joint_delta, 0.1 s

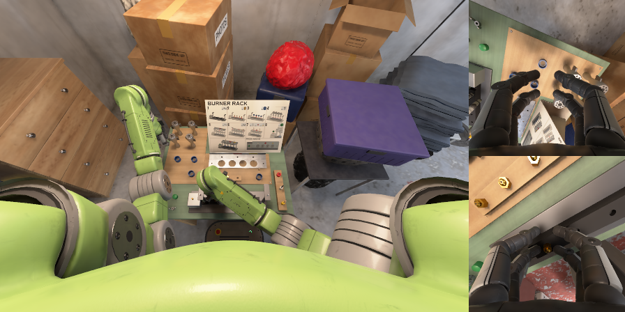R joints -55 -28 57 69 138 122 -47, 278 83 50, 0 0 -100, -50 -86 0, 20, tips 18 -18 146, 18 18 146, -18 19 146, -18 -19 147. L joints 18 -2 62 54 117 151 -61, 510 341 189, 0 0 -100, 94 34 0, 22, tips 18 19 146, 18 -19 146, -18 -19 146, -18 19 146. Torso joints 790. Base. Head 0 62. Camera 97 1 811, 47 0 -88, 0 -100 0

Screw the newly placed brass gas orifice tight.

R500501500499500501500497t500503501i500497501m500496501r500505500 L500500500500500500500501t500500500i500500500m500500500r500500500 B500500500
